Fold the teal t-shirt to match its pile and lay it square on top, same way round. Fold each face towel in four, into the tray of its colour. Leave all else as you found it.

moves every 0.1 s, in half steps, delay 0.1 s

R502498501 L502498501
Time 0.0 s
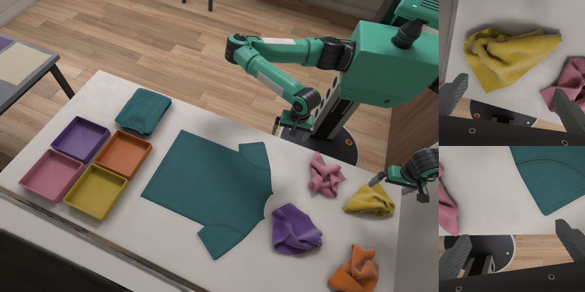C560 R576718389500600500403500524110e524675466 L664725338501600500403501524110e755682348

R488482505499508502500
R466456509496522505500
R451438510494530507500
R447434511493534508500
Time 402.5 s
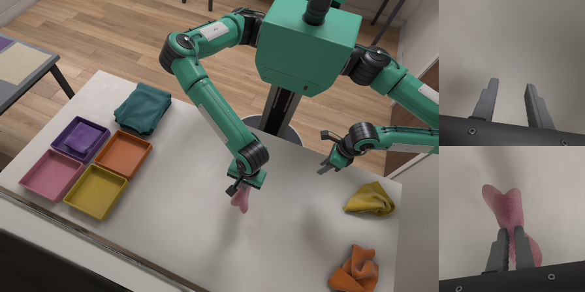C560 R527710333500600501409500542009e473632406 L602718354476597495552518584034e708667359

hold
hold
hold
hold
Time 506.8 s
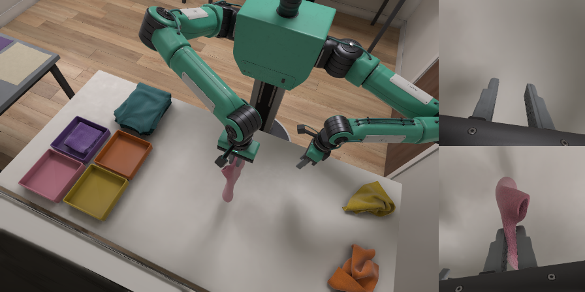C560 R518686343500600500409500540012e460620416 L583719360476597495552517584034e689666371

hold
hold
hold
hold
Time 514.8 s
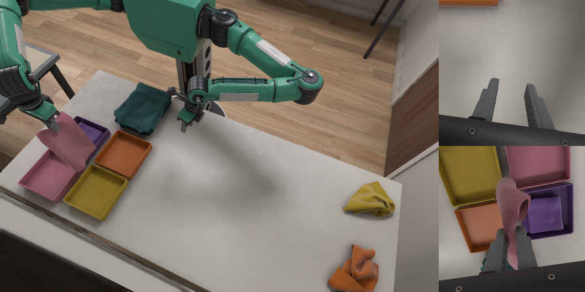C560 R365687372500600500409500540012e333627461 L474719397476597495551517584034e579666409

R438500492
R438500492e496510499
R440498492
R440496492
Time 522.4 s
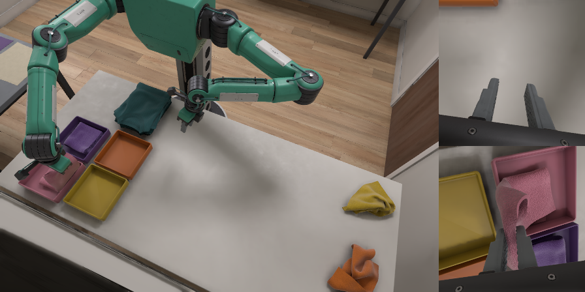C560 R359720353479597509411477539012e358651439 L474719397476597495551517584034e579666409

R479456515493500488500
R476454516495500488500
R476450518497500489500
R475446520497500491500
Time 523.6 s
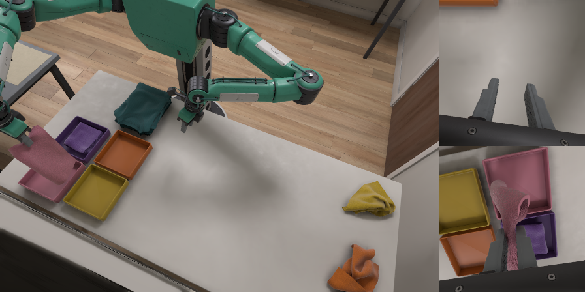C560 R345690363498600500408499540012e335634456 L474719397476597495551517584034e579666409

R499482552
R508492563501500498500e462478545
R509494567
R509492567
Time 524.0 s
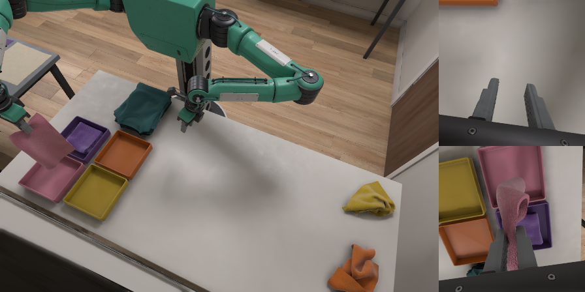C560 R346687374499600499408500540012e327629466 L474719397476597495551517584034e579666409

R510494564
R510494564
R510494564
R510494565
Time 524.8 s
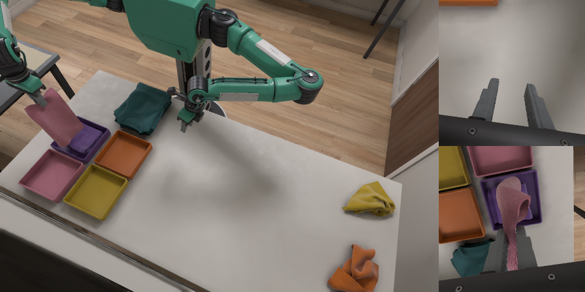C560 R350685401500600499408500540012e314624487 L474718397476597495551517584034e579666409

R503498520
hold
hold
hold
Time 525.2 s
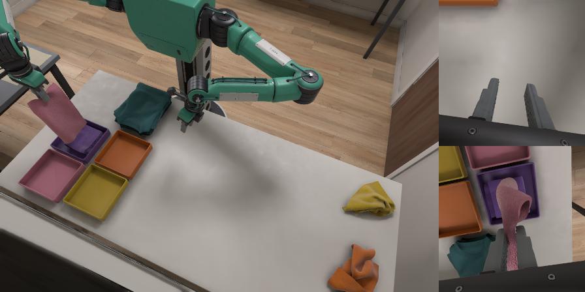C560 R351685403500600500408500540012e313624488 L474719397476597495551517584034e579666409

hold
hold
hold
B500504500
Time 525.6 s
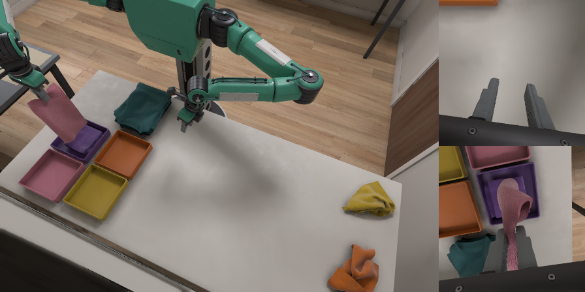C560 R351685403500600500408500540012e313624488 L474718397476597495551517584034e579666409

B499511500
B499520500
B498527500
B497535499
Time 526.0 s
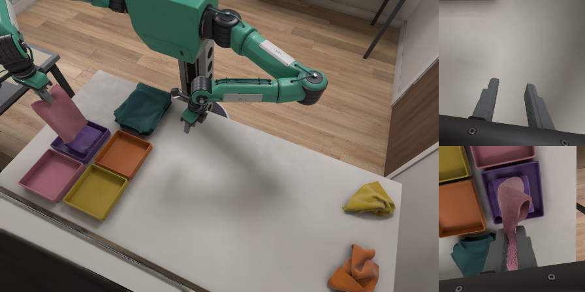C560 R359685400500600500408500540012e320624486 L482718394476597495552517584034e586666407

B497542499
B497549499
B496555500
B495560500
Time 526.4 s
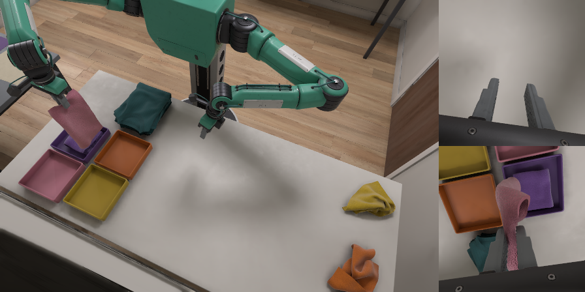C560 R376685394500600500409500540012e339624479 L498718388476597495552517584034e604666400

B495564499
B495567499
B495571499
B495572499
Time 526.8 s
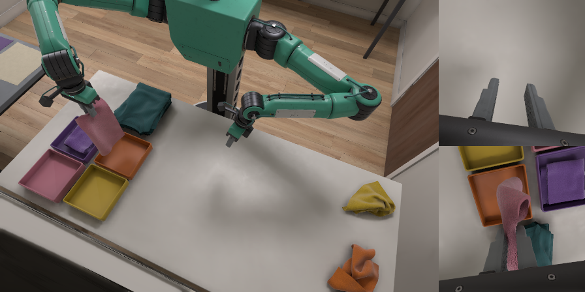C560 R402685385500600500409500541012e365624470 L525718379476597495552517584034e631666390

B495574499
B495573500
B495573500
B495571499
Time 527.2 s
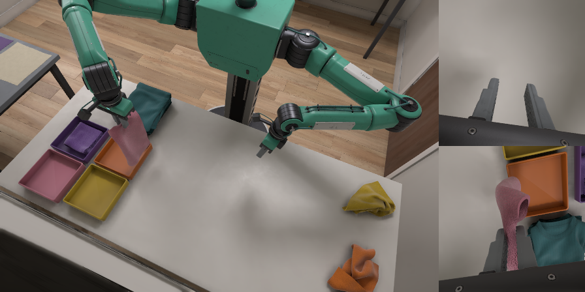C560 R432685374500600500409500541012e394624460 L554719368476597495552517584034e660666380

B495569499
B495565499
B495561500
B496556500
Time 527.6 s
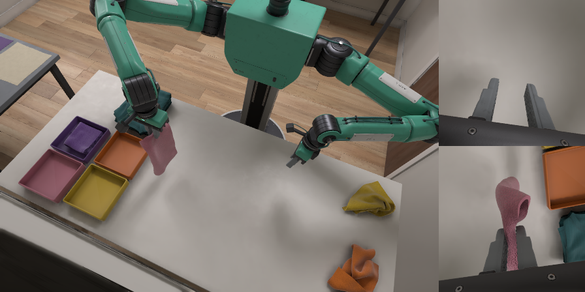C560 R461685364500600500409500541012e421624451 L583719358476597495552517584034e686666370

B497550499
B497544499
B497537500
B498530500
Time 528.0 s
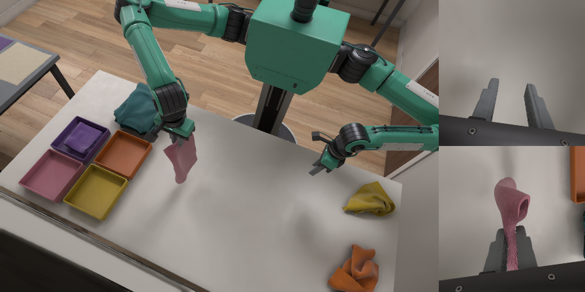C560 R475685359500600500409500541012e438624445 L598719352476597495552517584034e703666363

B498522500
B499515500
hold
hold
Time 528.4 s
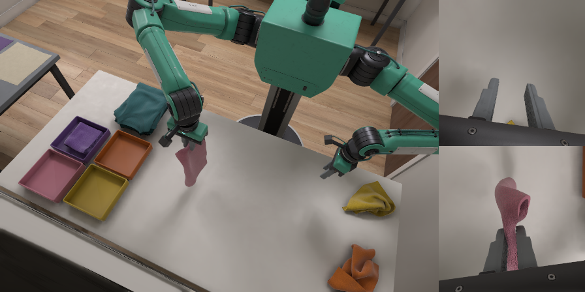C560 R482685356500600500409500541012e445624442 L605719350476597495552517583034e710666361

hold
hold
hold
hold
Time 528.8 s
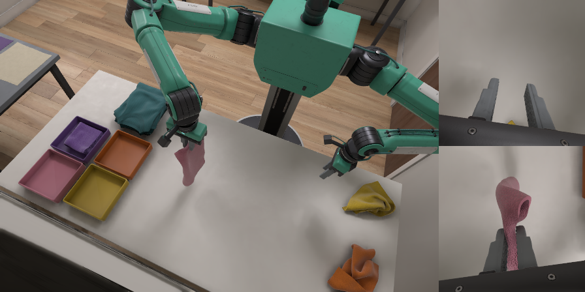C560 R481685357500600500409500541012e445624442 L604718350476597495552517583034e710666361

hold
hold
hold
hold
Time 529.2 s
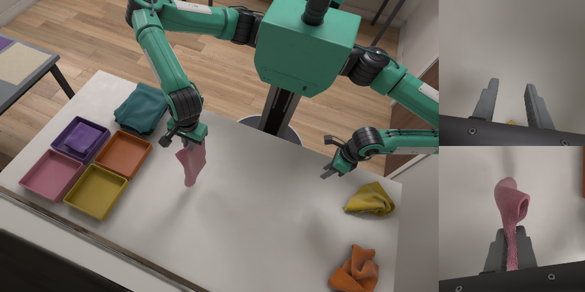C560 R481685356500600500409500541012e445624442 L604718350476597495552517583034e710666361

hold
R499510510
R497522516
R494528519
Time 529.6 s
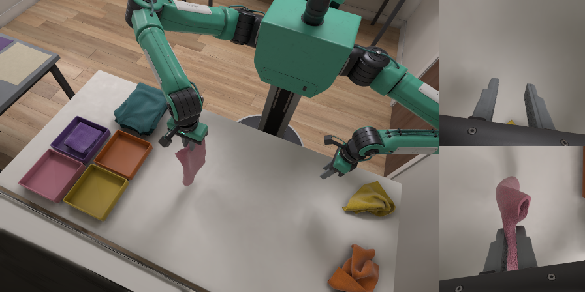C560 R481688358500600500409500541012e444625443 L604718350476597495552517583034e710666361

R492526519
R494526519
R497526518
R497526518500498500500
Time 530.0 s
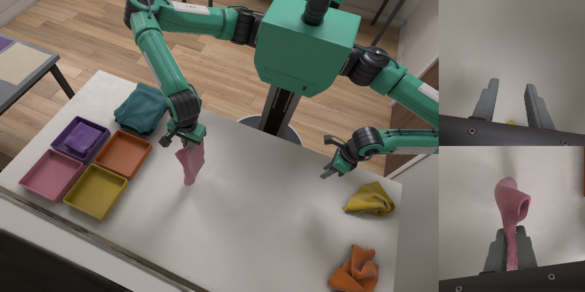C560 R480693361500600500409500541012e441627446 L604718350476597495552517583034e710666361

R495526517
R502524509502500501500
R508520500501500502500
R514520496501500504500e511498478
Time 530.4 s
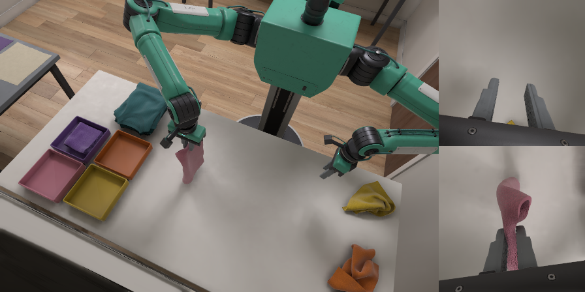C560 R481699363499600501409499540012e440630446 L604718350476597495552517583034e710666361

R513520498501500504500
R513518498503500505500
R513518498503500505500
R521516492502500507500
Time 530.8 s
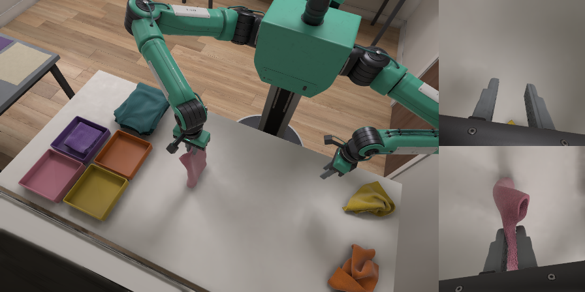C560 R483703362496600502409495540012e443629441 L604718350476597495552517583034e710666361

R531514488502500507500
R535512487502500507500
R535512487502500507500
R535512487503500509500
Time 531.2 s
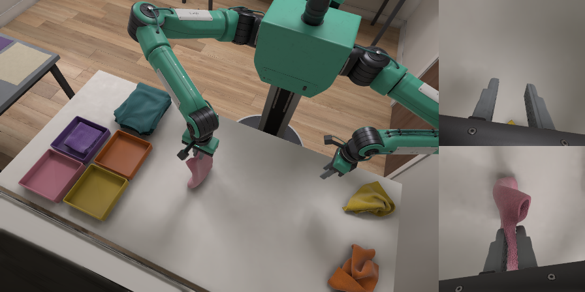C560 R491707358490599505409489540012e447629433 L604718350476597495552517583034e710666361

R535510487503500509500e536492455
R535510487502500507500e535492458
R536512486502500507500
R536518486504500507500
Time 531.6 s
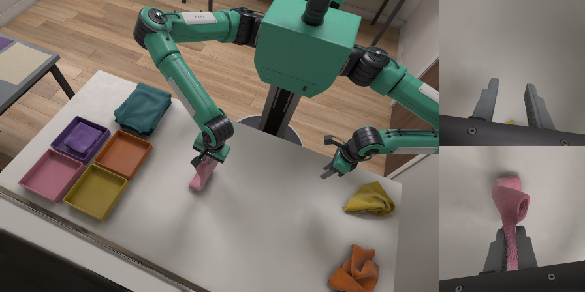C560 R499710355484598507410483540012e454627425 L604718350476597495552517583034e710666361

R538524486503500509500
R538528486503500509500
R538528486502500509500
R538528486502500507500
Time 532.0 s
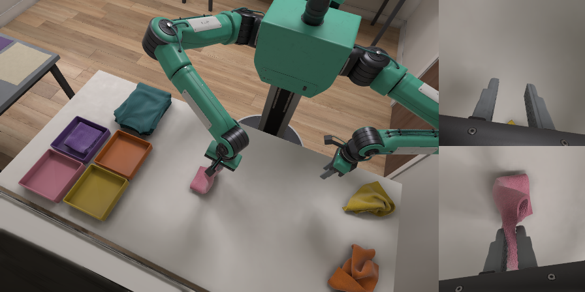C560 R506715352478597510411476539012e463629415 L604719350476597495552517583034e710666361

R538528486504500507500
R538528486503500509500
R536528486503500509500
R533530489502500507500
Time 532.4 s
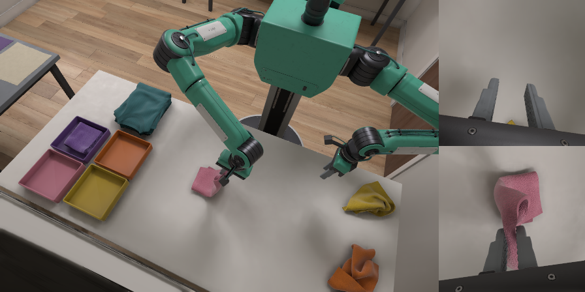C560 R514721348472595512413470539012e472633406 L604719350476597495552517583034e710666361

R530530490502500507500e541520466
R530530490e543518467
R531530488501500504500
R529532488501498504500
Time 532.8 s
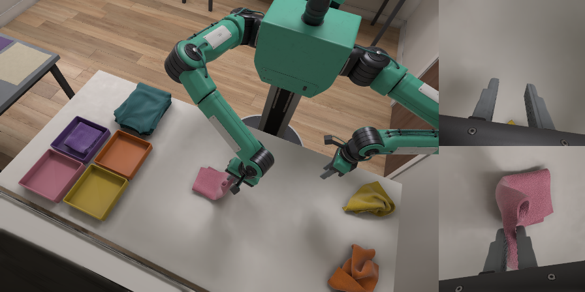C560 R520728345469594514414466538013e480637400 L604718350476597495552517583034e710666361

R528532490503498505500
R530532490503500505500
R530530490500500506500
R530530490500500506500
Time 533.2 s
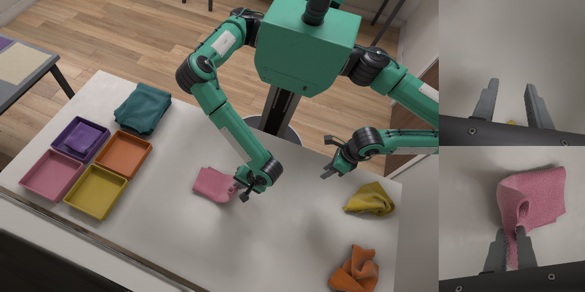C560 R527736342465592515416462537013e488642394 L604719350476597495552517583034e710666361

R530530490501500504500
R528528490501500502500
R526524491501500502500
R526522491
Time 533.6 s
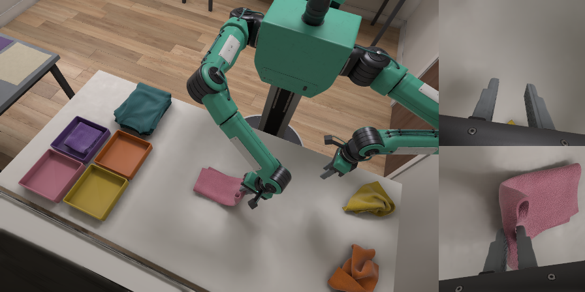C560 R533742339462591517417459537013e496648390 L604719350476597495552517583034e710666361

R526524491499500502500
R526524491499500502500
R528524491501500502500
R526522489e535538487
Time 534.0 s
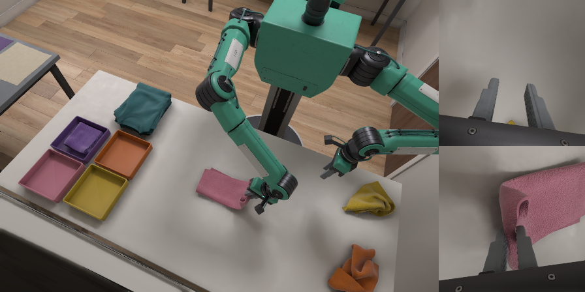C560 R538747337461590518417457537013e503653388 L604719350476597495552517583034e710666361

R528522491499500502500e528546490
R528516490e528542491
R530508490
R531504488
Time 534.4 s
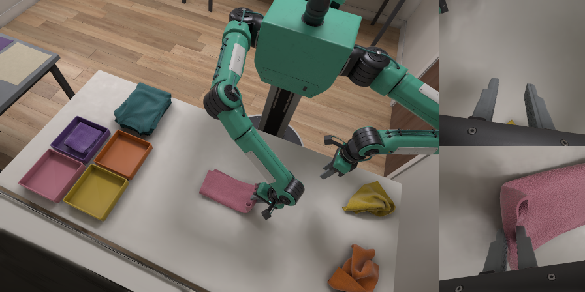C560 R545751334460590518418457537013e508661386 L604719350476597495552517583034e710666361

R533504489
R531504488
R533504489e533540495
R531504488
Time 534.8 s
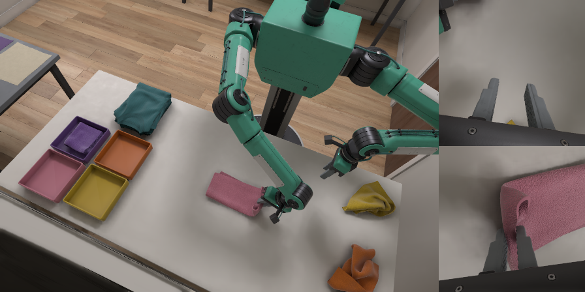C560 R553752331460590518418457537013e515665385 L604718350476597495552517583034e710666361

R528504490
R516500494
hold
hold
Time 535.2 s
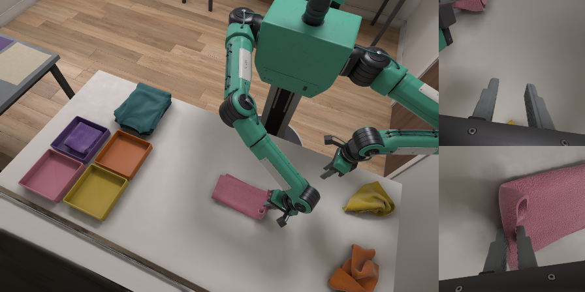C560 R556753330460590517418457537013e519668385 L604719350476597495552517583034e710666361

hold
R499498502
hold
R499498504
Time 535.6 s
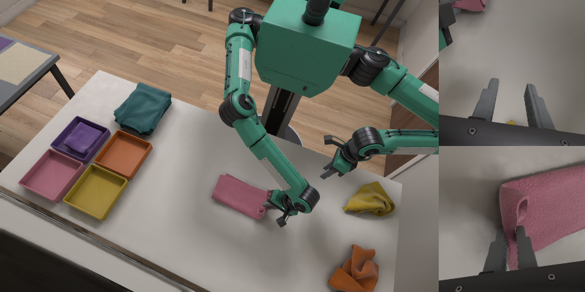C560 R556753330460590517418457537013e519668384 L604719350476597495552517583034e710666361

R494498507 B500502500
R488498507 B500505500
R485498508502500501500 B500508500
R483498509 B500509500
